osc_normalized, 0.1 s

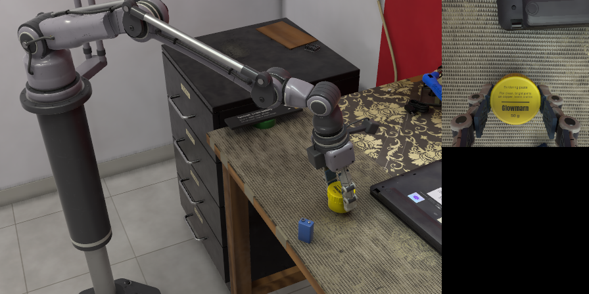R 705 -43 46, 15 14 -98, 70 -71 1, 53. Camera 870 -961 796, -35 75 -56, 92 38 -6

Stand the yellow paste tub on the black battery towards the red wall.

[-0.048, 0.060, 0.075, 0.000, 0.000, 0.000, 0.10]
